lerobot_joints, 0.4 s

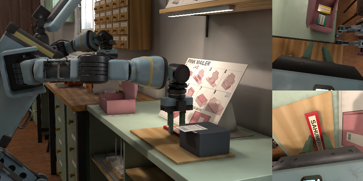R joints 132 57 -105 68 -83 85 -84, 591 -492 23, 0 -1 -100, 100 7 0, 33. L joints 137 59 -87 99 -58 84 -49, 509 244 176, -1 -50 -87, -100 3 0, 32. Torso joints 317. Base. Camera 69 -1664 362, 30 94 -15, 95 -30 0
{"right_j1.pos": 131.9, "right_j2.pos": 56.6, "right_j3.pos": -105.0, "right_j4.pos": 67.7, "right_j5.pos": -83.2, "right_j6.pos": 85.2, "right_j7.pos": -83.8, "right_grip.pos": 30, "left_j1.pos": 136.6, "left_j2.pos": 59.2, "left_j3.pos": -86.6, "left_j4.pos": 99.2, "left_j5.pos": -57.7, "left_j6.pos": 83.9, "left_j7.pos": -48.6, "left_grip.pos": 29, "t1.pos": 317.2, "forward.pos": 0.0, "left.pos": 0.0, "turn_left.pos": 0.0}

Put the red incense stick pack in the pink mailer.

{"right_j1.pos": 134.0, "right_j2.pos": 56.9, "right_j3.pos": -104.2, "right_j4.pos": 68.3, "right_j5.pos": -83.2, "right_j6.pos": 88.1, "right_j7.pos": -83.5, "right_grip.pos": 27, "left_j1.pos": 136.6, "left_j2.pos": 59.2, "left_j3.pos": -86.6, "left_j4.pos": 99.2, "left_j5.pos": -57.7, "left_j6.pos": 83.9, "left_j7.pos": -48.6, "left_grip.pos": 29, "t1.pos": 317.2, "forward.pos": 0.0, "left.pos": 0.0, "turn_left.pos": 0.0}
